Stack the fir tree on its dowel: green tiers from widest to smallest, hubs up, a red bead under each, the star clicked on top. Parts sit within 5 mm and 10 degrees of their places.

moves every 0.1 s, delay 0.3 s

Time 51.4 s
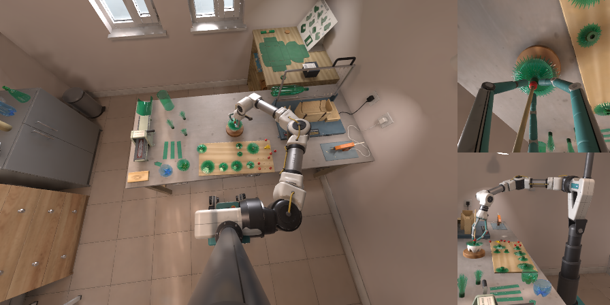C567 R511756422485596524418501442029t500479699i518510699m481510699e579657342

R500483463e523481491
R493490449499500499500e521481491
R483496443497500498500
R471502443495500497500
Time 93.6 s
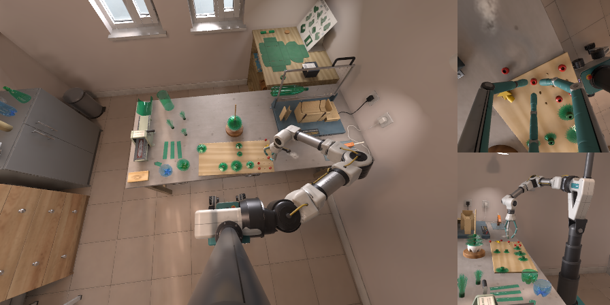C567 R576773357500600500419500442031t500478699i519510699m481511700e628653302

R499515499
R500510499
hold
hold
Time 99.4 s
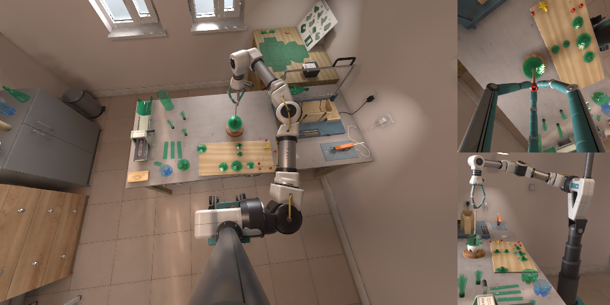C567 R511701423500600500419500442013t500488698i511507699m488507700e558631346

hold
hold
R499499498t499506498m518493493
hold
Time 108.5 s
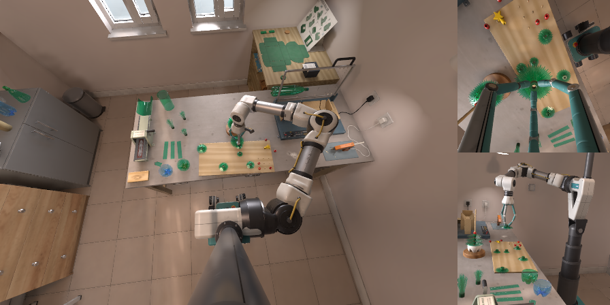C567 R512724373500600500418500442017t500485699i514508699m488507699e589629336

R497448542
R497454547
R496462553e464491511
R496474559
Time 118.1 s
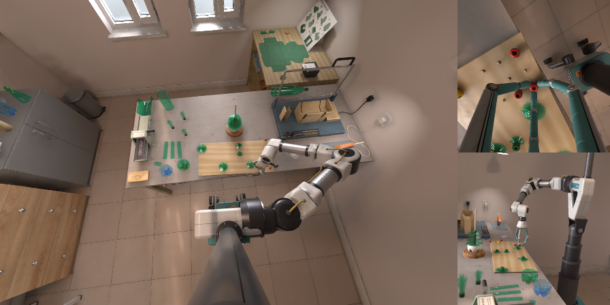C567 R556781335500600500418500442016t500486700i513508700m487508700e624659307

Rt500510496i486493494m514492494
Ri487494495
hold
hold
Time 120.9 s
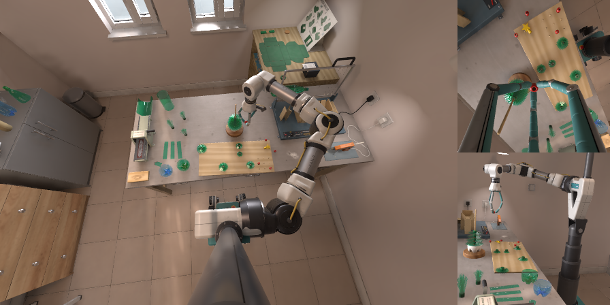C567 R526708394500600500418500442013t500488698i511507698m488507699e592630335

R472485548
R475497543t500508498i488494496m515493494
R483510530
R491518516
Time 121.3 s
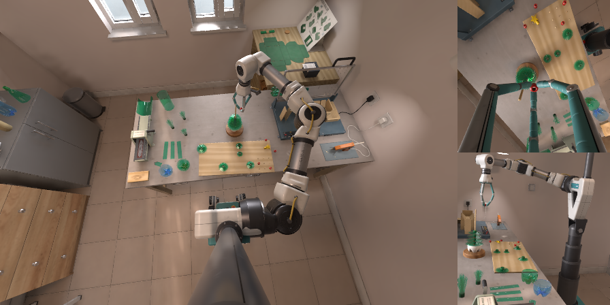C567 R516695412500600499418499442013t500488698i511507698m488507699e568627343

R497516505501500500500
hold
hold
Ri487495495m515491493
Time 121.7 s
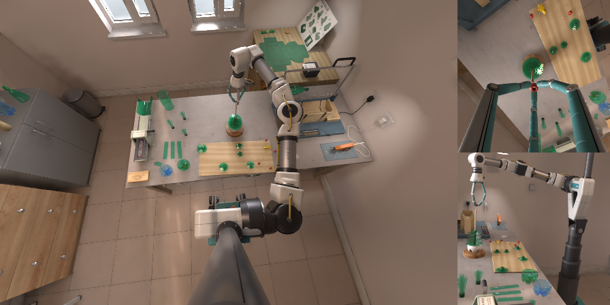C567 R511698422500600499418500442013t500488699i511507699m488507699e558631346

hold
hold
R500500498
R500502498
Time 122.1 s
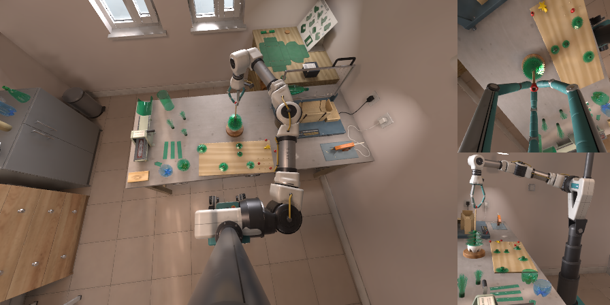C567 R511700423500600500418500442013t500488699i511507699m488507699e558632346

R500504498
R499506498
R499506498
R499507498i487495496m515492494
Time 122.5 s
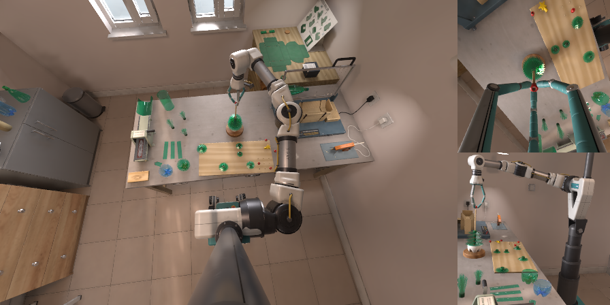C567 R511700423500600500418500442013t500488699i511507699m488507699e558632346

R499505498
hold
hold
hold
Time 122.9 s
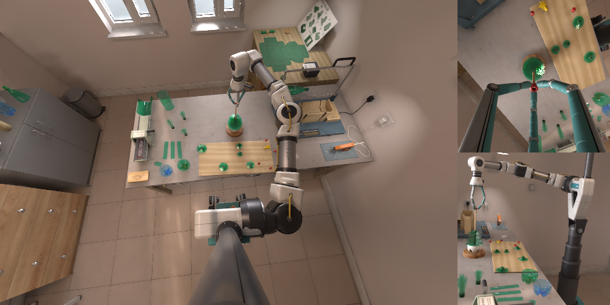C567 R511702422500600500419500442013t500488699i511507699m488507699e559633346

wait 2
R499509498
R499520498
R499533498
R499540499
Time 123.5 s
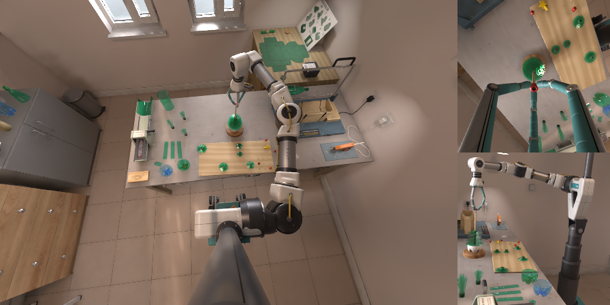C567 R511703422500600500418500442013t500488699i511507699m488507699e559633346

R499545498
R499547498
R499548498
R499546498
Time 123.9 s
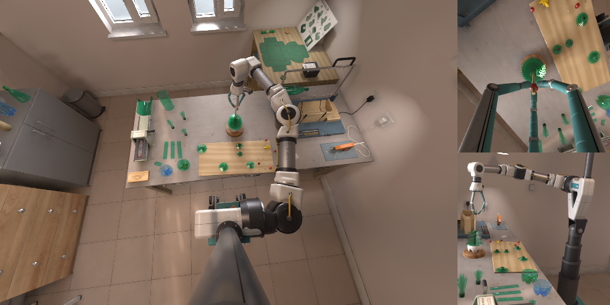C567 R511715422500600500418500442013t500488699i511507699m488507699e560640347

R499540498
R499532498
R499520498
Rt500506498i491496497m511495496
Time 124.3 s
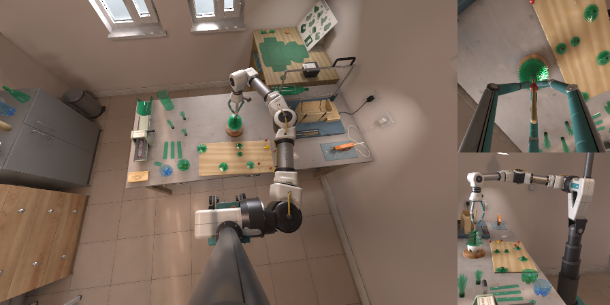C567 R511731422500600500418500442013t500488699i511507699m488507699e560648348

Rt500502499i497499499m504498499
R499498498t500499500i501500500m499500500
Rt500499500i501501500m499501500
Rt500498500i502501500m499501500
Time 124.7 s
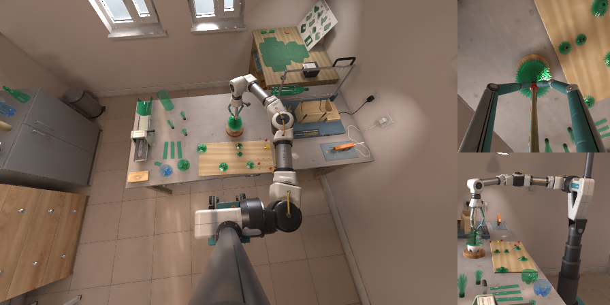C567 R511738422500600500418500442013t500488699i511507699m488507699e559651348

R499498499t500498500i502502500m499501500
Rt500494500i505503500m495503500
Rt500494500i505503500
Rt500495500m497502500
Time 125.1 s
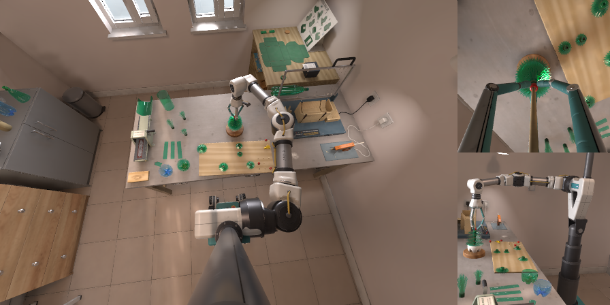C567 R511738422500600500418500442018t500485699i513508699m486508699e559650348

R499497498
R499489495
R499481489
R500480473
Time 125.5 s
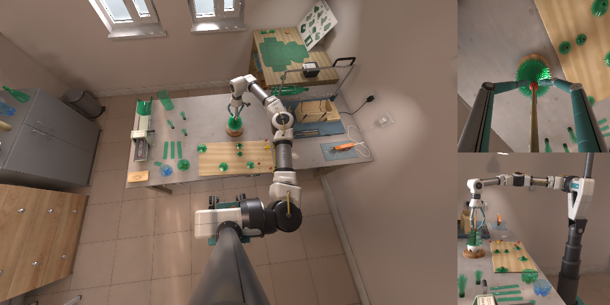C567 R511738422500600500418500442030t500479699i518511699m482511699e559650348

R496486458
R483499452
R466511455
R452520462e482504505
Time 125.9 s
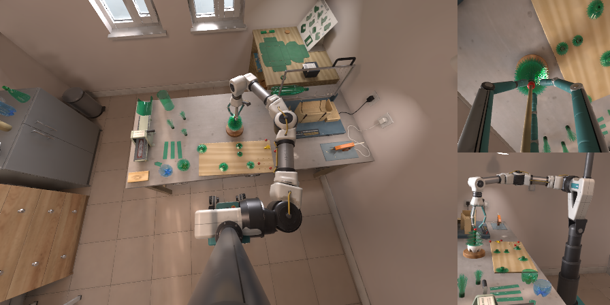C567 R511733418500600500418500442030t500479699i518511699m482511699e567646346

R445525468
R442526471
R442527472
R442527473500500500500
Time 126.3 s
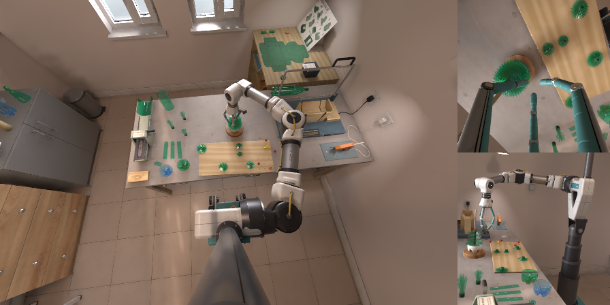C567 R500737404500600500418500442030t500479699i518511699m482511699e564645347

R442527473
R442527473
R443527473
R443527473
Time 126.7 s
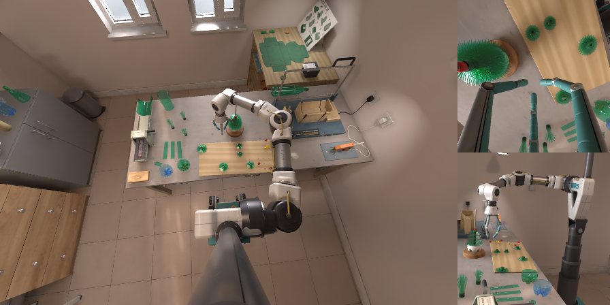C567 R481746395500600500418500442030t500479699i518511699m482511699e551651349

R444528473
R446530473
R452532474
R462529478
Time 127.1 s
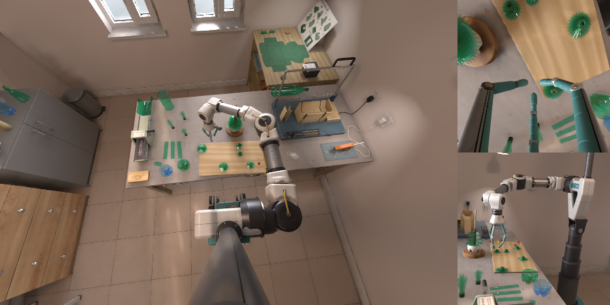C567 R462756386500600500419500442030t500479699i518511699m482511699e536657348

R474524484
R485514490
hold
hold
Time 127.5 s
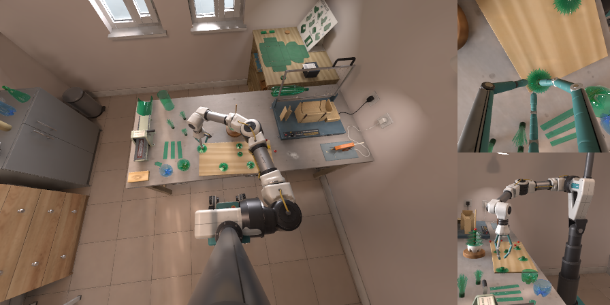C567 R447766379501600500418500442030t500479699i518511699m482511699e523664345

hold
hold
hold
hold
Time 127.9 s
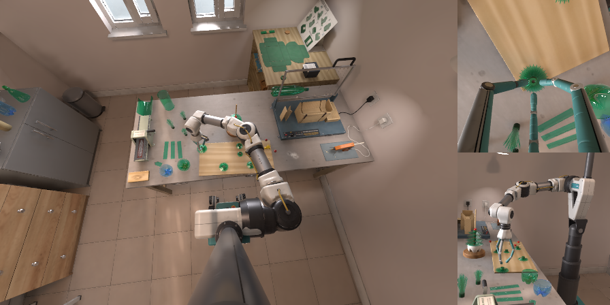C567 R445769377500600500418500442030t500479699i518511699m482511699e522666344

R500506500
R500512500
R500518500
R500519500
R500519500
R500517499
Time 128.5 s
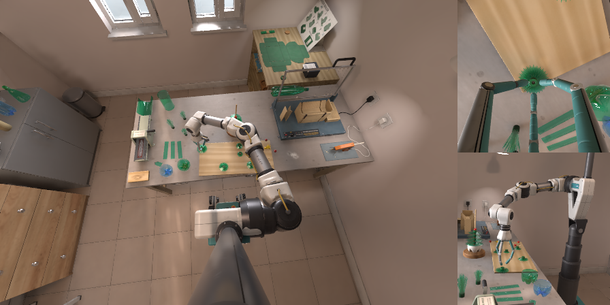C567 R445772377500600500418500442030t500479699i518511699m482511699e521668344

R500511500
hold
hold
Rt500502500i498499500m502499500
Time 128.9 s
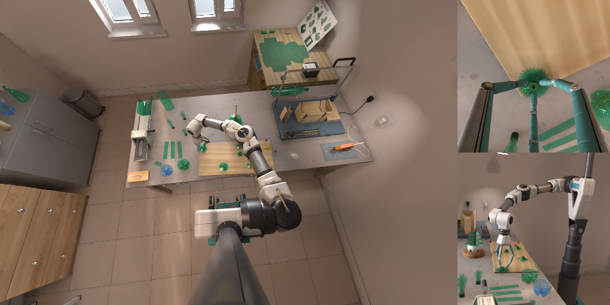C567 R445778378500600500418500442030t500479699i518511699m482511699e520672343

Rt500504500i497498500m504498500
hold
Rt500504500i497498500m504498500
Rt500504500i497498500m504498500
Rt500504500i496498500m504498500
